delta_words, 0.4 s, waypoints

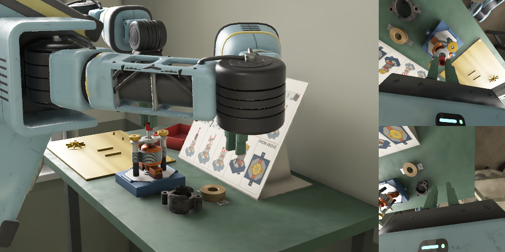R 96 338 1019, 0 100 0, 53 0 -85, 22. L -97 344 1230, 0 100 0, -88 0 48, 16. Base. Camera 500, 0 28 96, 100 0 0

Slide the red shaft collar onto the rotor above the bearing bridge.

R right 0 L down 25 close 6 B500500500
